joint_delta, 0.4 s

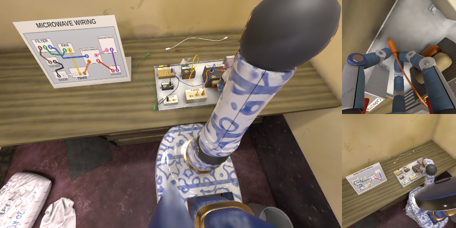R joints 0 10 -33 127 8 46 -46, 349 -174 887, -1 1 -100, 99 13 -1, 11, tips 0 -24 146, 7 4 147, -8 4 147. Torso joints 454. Base. Head -7 66. Camera -1 144 1455, 41 -5 -91, -12 -99 0

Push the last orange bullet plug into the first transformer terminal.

R479480492513486504591499t500500500i500500500m501500500 B500500500
